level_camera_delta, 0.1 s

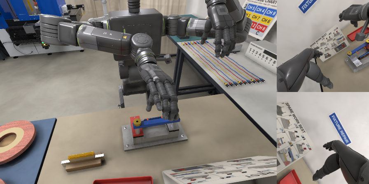R 51 310 294, -8 79 -61, 48 -50 -72, 96, tips 15 -12 123, 21 106 124, 4 106 125, -13 107 122, -28 104 102. L 262 234 541, 0 100 0, -17 0 99, 96, tips 15 12 123, 21 -106 124, 4 -106 125, -13 -107 122, -28 -104 102. Base. Camera 638, -2 63 78, 100 3 0

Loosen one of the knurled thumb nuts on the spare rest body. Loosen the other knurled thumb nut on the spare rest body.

R483525509525541473500t500500500i500500500m500500500r500500500l500500500 L500500500
